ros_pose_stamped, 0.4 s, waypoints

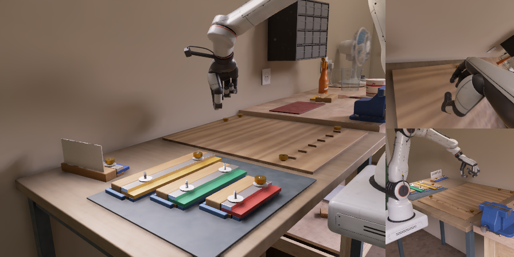R 681 -35 105, -1 1 -100, 67 -74 -2, 19, tips 23 38 155, 24 95 157, 9 62 105, -14 57 94, -30 55 84. Camera -38 858 317, 67 -71 -24, -73 -68 -4
pose: {position: {x: 0.6806, y: -0.0345, z: 0.1054}, orientation: {x: -0.934, y: -0.358, z: 0.006, w: 0.006}}
gripper: {position: 0.0189}
thumb: {thumb_x: 0.0234, thumb_y: 0.0383, thumb_z: 0.1549}
index: {index_x: 0.0239, index_y: 0.0952, index_z: 0.1568}
middle: {middle_x: 0.0087, middle_y: 0.0617, middle_z: 0.1052}
ring: {ring_x: -0.0140, ring_y: 0.0571, ring_z: 0.0936}
little: {little_x: -0.0300, little_y: 0.0555, little_z: 0.0844}

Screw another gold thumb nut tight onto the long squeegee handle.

pose: {position: {x: 0.7520, y: -0.1621, z: 0.1050}, orientation: {x: -0.956, y: -0.293, z: 0.004, w: -0.002}}
gripper: {position: 0.0188}
thumb: {thumb_x: 0.0235, thumb_y: 0.0383, thumb_z: 0.1549}
index: {index_x: 0.0236, index_y: 0.0952, index_z: 0.1567}
middle: {middle_x: 0.0087, middle_y: 0.0617, middle_z: 0.1054}
ring: {ring_x: -0.0142, ring_y: 0.0575, ring_z: 0.0934}
little: {little_x: -0.0296, little_y: 0.0554, little_z: 0.0844}
